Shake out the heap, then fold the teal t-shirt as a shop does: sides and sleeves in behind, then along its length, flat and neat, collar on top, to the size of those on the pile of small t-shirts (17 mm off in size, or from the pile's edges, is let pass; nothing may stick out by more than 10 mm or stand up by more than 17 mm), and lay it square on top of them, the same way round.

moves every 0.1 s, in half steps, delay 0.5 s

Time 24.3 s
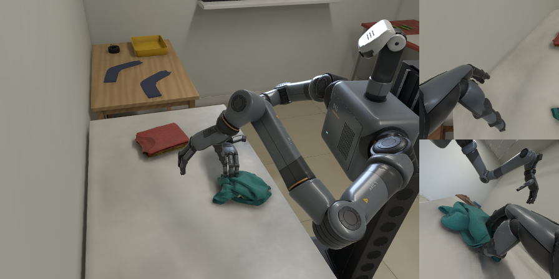C535 R521710491504574433505433426046t517516624i526578625m506578624r485579621e586671587 L495647429501600500600499510096t517513622i529394623m506393625r482393621e572641371

Rt500505499i499493499m500495500r501494500
Rt500505499i499493499m500495500r501494500
Rt500505500i499494500m500495500r501494500
Rm500495500r501494500
Rt500503500i500495500m500495500r501494500
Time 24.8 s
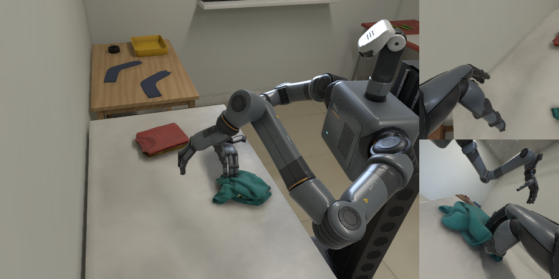C535 R521710491504574433505433426031t517522624i525569625m506570624r485570621e586671587 L495647429501600500600499510096t517513622i529394623m506393625r482393621e572641371

Rt500505500i499494500m500495500r501494500
Rt500505500i499494500m500495500r501494499
Rt500505500i499494500m500495500r501494499
Rt500505500i499493499m500495500r501494500
Rt500506500m500495500
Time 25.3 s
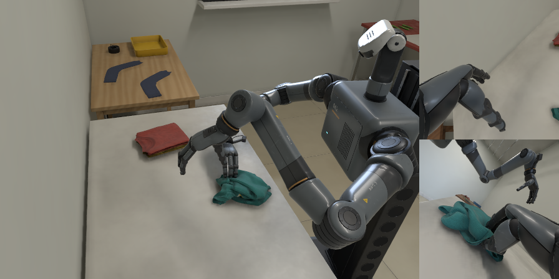C535 R521710491504574433505433426015t517529624i525559625m506563625r486561621e586671587 L495647429501600500600499510096t517513622i529394623m506393625r482393621e571641371

Rt500507500m500495500r500496500
Rt500503499i500498499m500494500
Rt501508498i500495498m500499499
Rt502517495i499491497m500497498
Rt503525492i499488495m500496497
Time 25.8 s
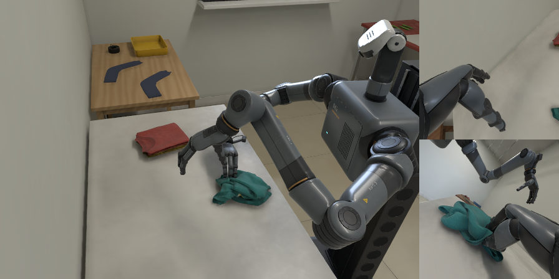C535 R521710491504574433505433426004t517534624i524553626m506555625r487552621e586671587 L495647429501600500600499510096t517513622i529394623m506393625r482393621e571641371

Rt503527490i499486494m500495497
hold
hold
R499494498
R497486497500502500500
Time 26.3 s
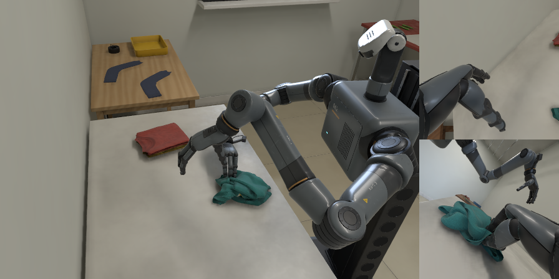C535 R521710491504574433505433426000t516534625i524550625m506550624r487548621e586671587 L495647429501600500600499510096t517513622i529394623m506393625r482393621e571641371

R497476497500504500500
R496470495500506500500
R494464496500508500500
R494460496500506500500
R494458494500506500500t504524491
R494458494500508500500
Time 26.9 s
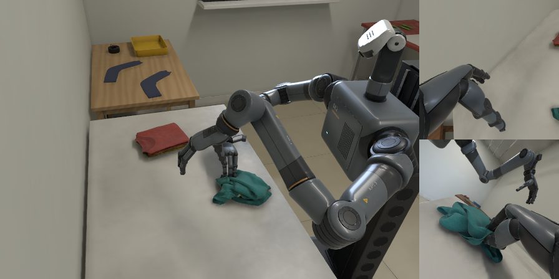C535 R521709491504574433504433426000t516537624i524551625m506550624r487548621e586671587 L495647429501600500600499510096t517513622i529394623m506393625r482393621e571641371

R494458494500508500500
R494458494500508500500e495474510
R494458494500508500500e495472510
R494460494500506500500e497476509
R494462494498506501500
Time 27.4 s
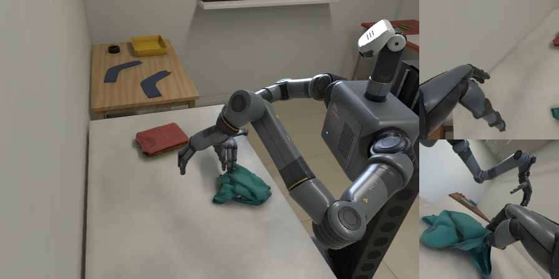C535 R519699489500574433500433426000t516537624i524551625m506550624r487548621e587666590 L495647429501600500600499510096t517513622i529394623m506393625r482393621e571641371

R494468496500506500500
R497476497500504500500
R499484498
R499492498500502500500
hold
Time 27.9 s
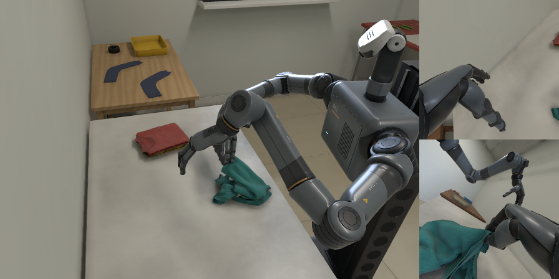C535 R517688487495574433495433426000t516537624i524551625m506550624r487548621e586660593 L495647429501600500600499510096t517513622i529394623m506393625r482393621e571641371

R500500500
hold
hold
hold
hold
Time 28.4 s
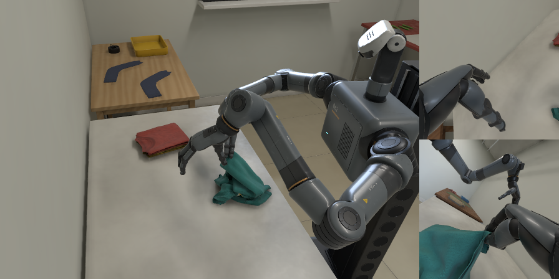C535 R517682486492574433492433426000t515537624i524551625m506550624r487548621e586657594 L495647429501600500600499510096t517513622i529394623m506393625r482393621e571642371

hold
hold
hold
hold
hold
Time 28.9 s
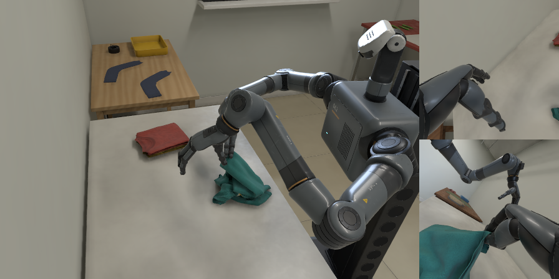C535 R516682486492574434492433426000t515537624i524551625m506550624r487548621e586657594 L495647429501600500600499510096t517513622i529394623m506393625r482393621e571642371

hold
hold
hold
hold
hold
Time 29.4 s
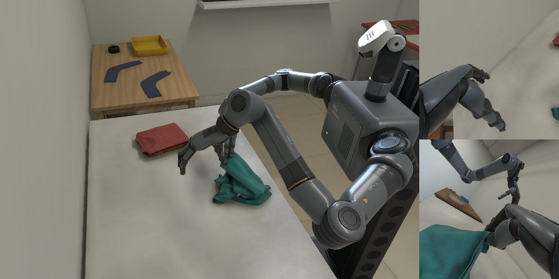C535 R516682486492574434492433426000t515537624i524551625m506550624r487548621e586657594 L495647429501600500600499510096t517513622i529394623m506393625r482393621e571642371

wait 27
R500490500
R498480501498502501500
R498468501
R498458501497504499500
R496446501496504499500e501472508
R494442502496504501500e501472508
R494440500496506501500e501490502
R496440499496506501500e503494503
R494440502496504501500
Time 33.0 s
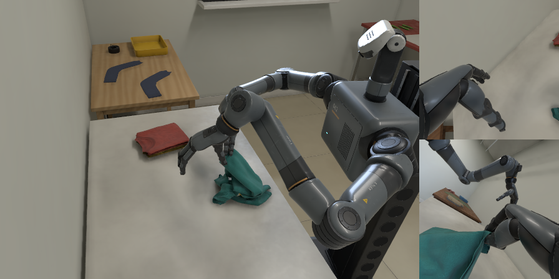C535 R516678487492574433491432427000t515537624i524551625m506550624r487548621e586655594 L495647429501600500600499510096t517513622i529394623m506393625r482393621e571642371

R494438502496504501500
R496438499496506499500
R496440499496506499500
R494440502496504501500e498494501
R494440502496504501500e496490499
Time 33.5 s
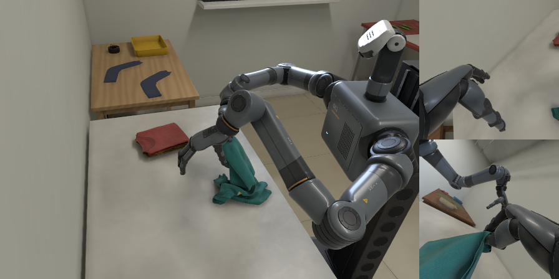C535 R515662487488571431488430430000t515537624i524551625m506551624r487548621e586650596 L495647429501600500600499510096t517513622i529394623m506393625r482393621e571642371

R494440500496506501500
R496440499496506501500
R496440501494504500500
R496440501494504500500
R494446502496504501500
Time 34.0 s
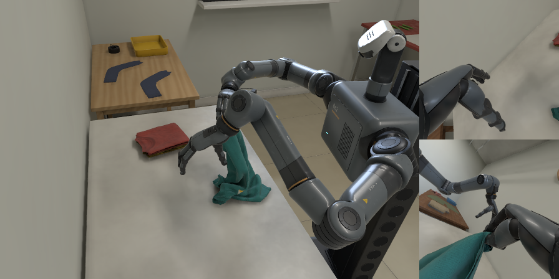C535 R513644487484569429486427433000t515537624i524551625m506551624r487548621e585645597 L495647429501600500600499510096t517513622i529394623m506393625r482393621e571641371

R496454499498504501500e496474501
R497466499498504501500e500474500
R498476501
R500486500
hold
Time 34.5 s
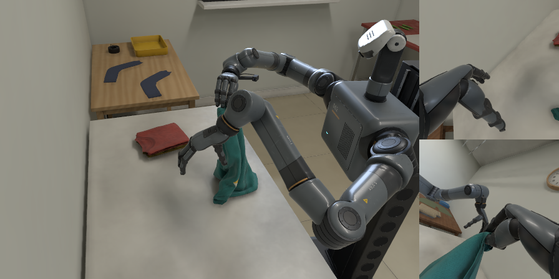C535 R512628487481565427483424437000t515537624i524551625m506551624r487548621e584639597 L495647429501600500600499510096t517513622i529394623m506393625r482393621e571641371

hold
R500500500
hold
hold
hold
